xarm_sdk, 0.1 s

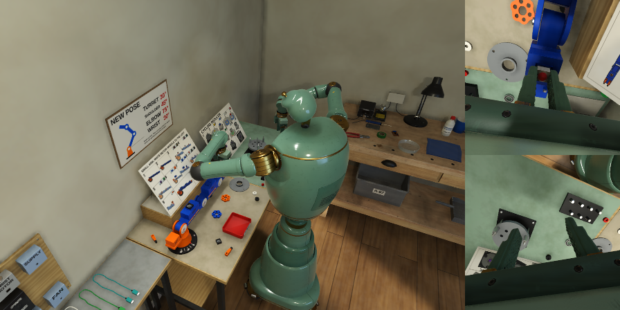R 435 -240 248, 1 1 -100, -89 45 0, 65. L 440 210 177, 0 0 -100, 88 47 0, 17. Base. Camera -744 947 1354, 65 -45 -62, -57 -82 -1
right.set_servo_cartesian([435.1, -240.0, 248.3, -179.9, 0.8, -116.9])
right.set_gripper_position(502)
left.set_servo_cartesian([440.4, 210.3, 176.8, -180.0, 0.2, 118.0])
left.set_gripper_position(129)
base.move(0.0, 0.0, 0.0)

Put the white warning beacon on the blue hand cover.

right.set_servo_cartesian([436.2, -239.8, 248.1, -180.0, 0.7, -116.8])
left.set_servo_cartesian([440.8, 210.3, 173.4, -179.9, 0.3, 118.0])
left.set_gripper_position(0)
base.move(0.1, -0.1, 0.0)
